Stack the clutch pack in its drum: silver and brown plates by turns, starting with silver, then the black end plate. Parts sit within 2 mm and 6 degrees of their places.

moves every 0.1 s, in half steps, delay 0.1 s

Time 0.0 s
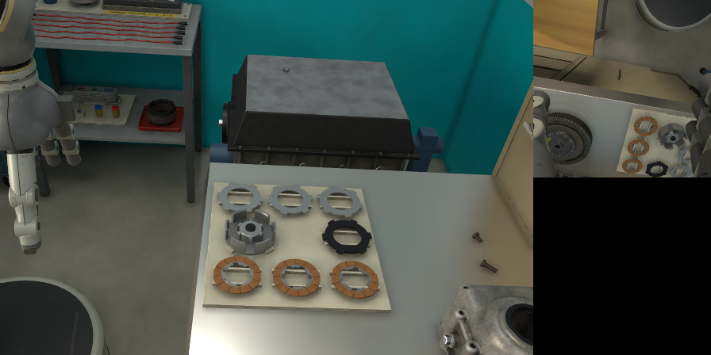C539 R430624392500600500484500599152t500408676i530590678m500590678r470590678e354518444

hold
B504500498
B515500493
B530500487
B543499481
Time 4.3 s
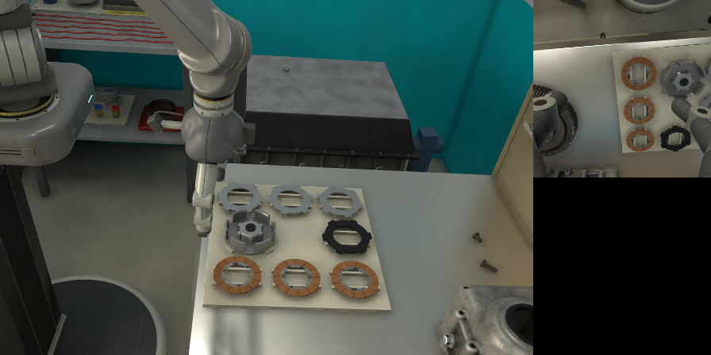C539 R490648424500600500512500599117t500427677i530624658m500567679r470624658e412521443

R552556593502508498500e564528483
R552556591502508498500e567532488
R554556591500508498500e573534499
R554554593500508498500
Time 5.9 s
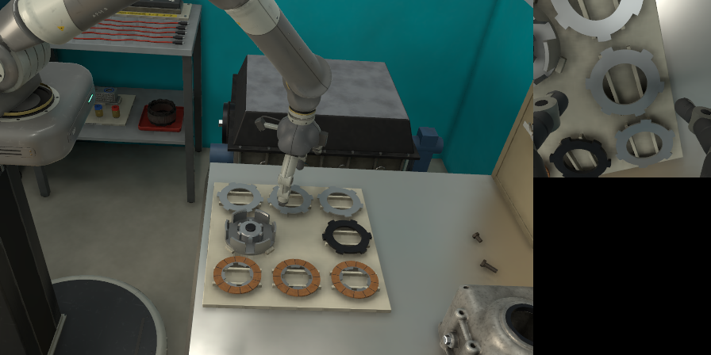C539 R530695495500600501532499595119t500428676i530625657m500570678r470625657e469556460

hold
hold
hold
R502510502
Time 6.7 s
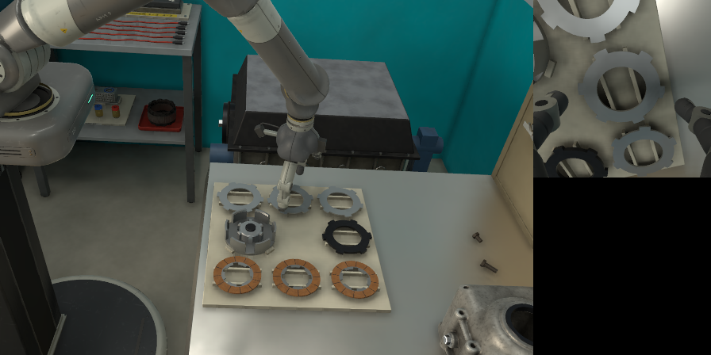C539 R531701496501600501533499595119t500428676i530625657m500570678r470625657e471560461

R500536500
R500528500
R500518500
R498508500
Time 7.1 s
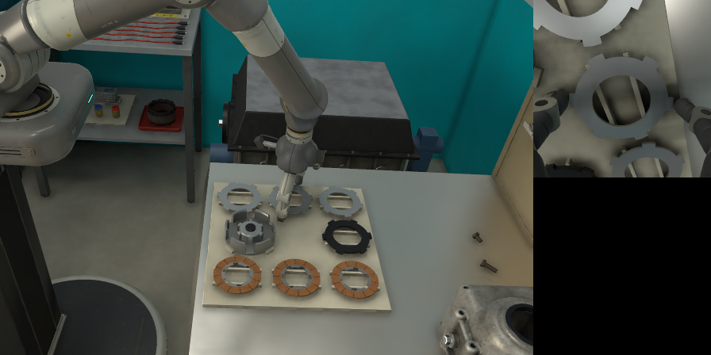C539 R531709496500600501533499595119t500428676i530625657m500570678r470625657e474565462

R498504500
hold
Rt500506500m500496500
Rt500507500m500495500
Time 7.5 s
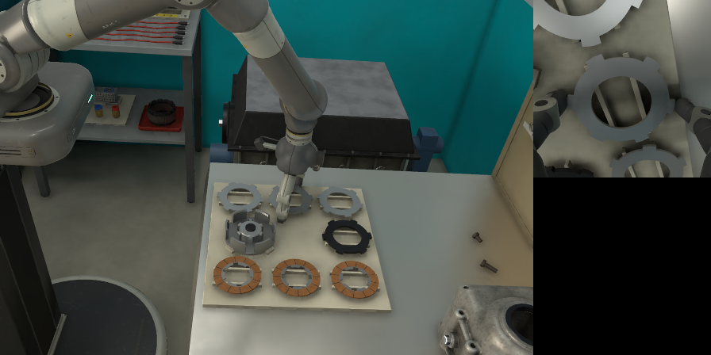C539 R531709496500600501533499595119t500428676i530625657m500570678r470625657e475565463

Rm500495500
Rt500505500m500494500
Rm500499500
Rt500501501m500496501
Rt500505501i500496504m500492501r500496504
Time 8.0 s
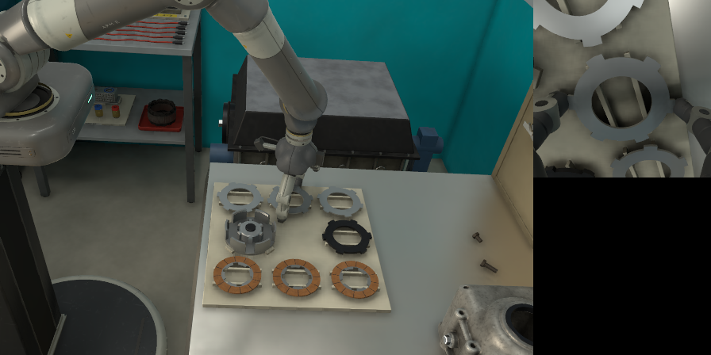C539 R531709496500600501533499594114t500430675i530625657m500567678r470625657e475565463

Rt500507501i500493506m500488501r500493506
Rt500508501i500493506r500493506
Rt500509501i500492506m500488501r500492506
Rt500510501i500492506r500492506
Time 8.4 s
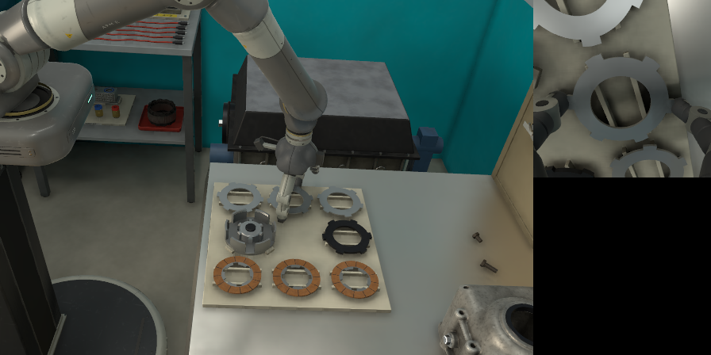C539 R531709496501600501533499594112t500430676i530618662m500565678r470618662e475565463

Rt500509501i500492506r500492506
Ri500492505r500492505
Ri500492505r500492505
R500496500i500493504r500493504
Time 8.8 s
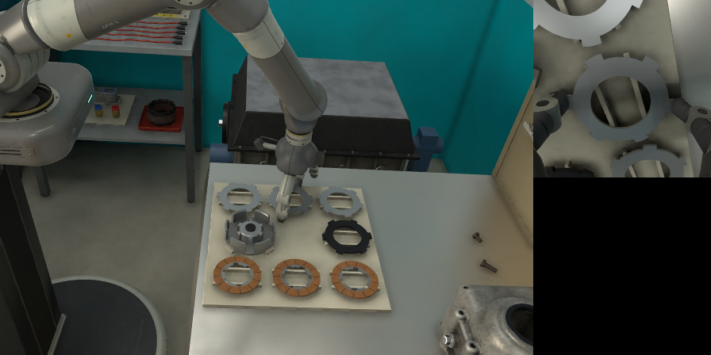C539 R531709496501600501533499594112t500430676i530610669m500565678r470610669e475565463

R498486500i500492504r500492504
R500466502
R498450500t500509501i500494503r500494503
R494446491500506500500i500494503m500488500r500494503
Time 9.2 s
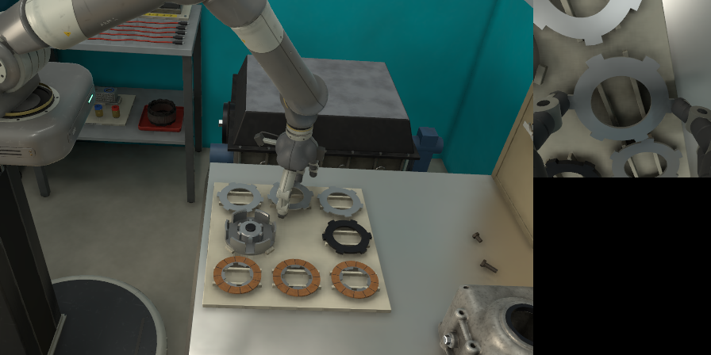C539 R531704496501600501532499595111t500431676i530600674m500565678r470600674e473563462

R486454479500512500500
R467468457500526500500
R448482431500544502500
R432494406500558502500
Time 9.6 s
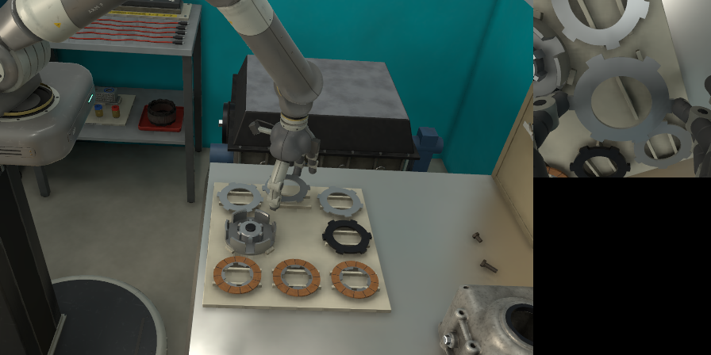C539 R525696489501600501547499588111t500431676i530595676m500565678r470595676e467554460

R424500396500562500500
R430508408500556500500e466472465
R444516429500544502500e481488472
R468520455500528502500
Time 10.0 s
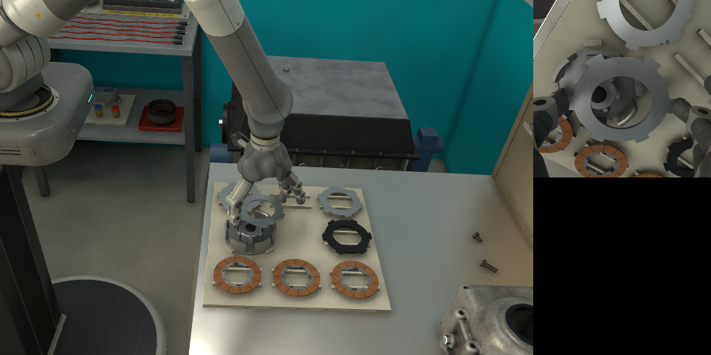C539 R510697468502600501580498560111t500431676i530595677m500565678r470595677e458545453

R486514479500514502500
R495506495
hold
R500500500
